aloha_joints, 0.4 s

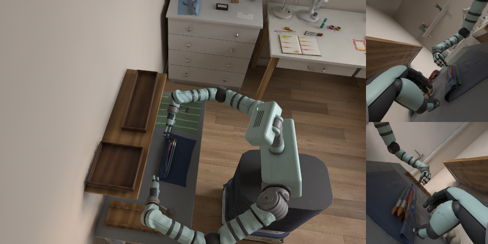R joints 71 54 -30 81 138 -72 -35, 644 -127 845, 10 49 -86, 17 85 50, 39, tips 13 13 104, 18 66 105, 3 65 105. L joints 69 48 -18 70 146 -84 -42, 662 156 853, 10 -63 -77, -12 76 -64, 23, tips 13 -22 104, 18 -57 105, 4 -57 105. Torso joints 83. Base. Camera 523 629 2111, 3 -55 -83, -99 -12 4
[1.196, 0.834, -0.307, 1.219, 2.547, -1.473, -0.725, 0.28, 0.013, -0.022, 0.104, 0.018, -0.057, 0.105, 0.004, -0.057, 0.105, 1.244, 0.948, -0.517, 1.417, 2.414, -1.260, -0.614, 0.49, 0.013, 0.013, 0.104, 0.018, 0.066, 0.105, 0.003, 0.065, 0.105, 0.083, 0.000, 0.000, 0.000]

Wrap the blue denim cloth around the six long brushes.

[1.196, 0.835, -0.307, 1.219, 2.547, -1.473, -0.725, 0.28, 0.013, -0.021, 0.104, 0.018, -0.056, 0.105, 0.004, -0.056, 0.105, 1.226, 0.919, -0.526, 1.414, 2.380, -1.238, -0.637, 0.49, 0.013, 0.013, 0.104, 0.018, 0.066, 0.105, 0.003, 0.065, 0.105, 0.083, 0.000, 0.000, 0.000]
